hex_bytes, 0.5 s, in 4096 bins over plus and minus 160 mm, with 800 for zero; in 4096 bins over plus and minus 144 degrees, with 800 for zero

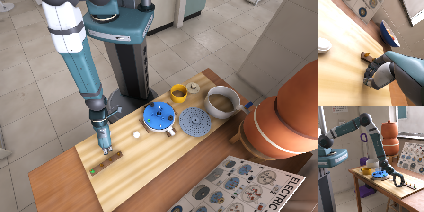R -227 714 211, -13 99 -3, 20 0 -98, 17, tips 15 30 124, 24 61 125, 6 62 125. Base. Camera 748, 1 86 52, 100 -2 0

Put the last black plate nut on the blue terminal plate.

A6979D5177F27FE7ACFB47F67F2805800800800800800800800800800
